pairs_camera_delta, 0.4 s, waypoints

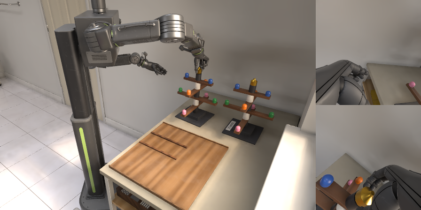R 230 -196 1242, 0 88 47, 64 -36 68, 35, tips 12 15 105, 20 62 105, 6 62 105, -9 36 49, -18 34 45. L 25 -219 1500, 65 72 -25, -59 26 -77, 81, tips 13 10 103, 18 -89 104, 3 -90 105, -11 -90 102, -24 -88 86. Base. Camera 742, -1 -87 -49

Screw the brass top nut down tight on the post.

R: position x=+2 y=-1 z=+0 rotation rx=+0.4 ry=-42.1 rz=-23.4 grip=-1 thumb thumb_x=+1 thumb_y=+1 thumb_z=+0 index index_x=-1 index_y=+1 index_z=+0 middle middle_x=+0 middle_y=+1 middle_z=+0 ring ring_x=+0 ring_y=-2 ring_z=+4 little little_x=+1 little_y=-1 little_z=+4 | L: position x=+0 y=+0 z=+0 rotation rx=-0.1 ry=+0.0 rz=+0.0 | base forward=+0 left=+0 turn_left=+0.0
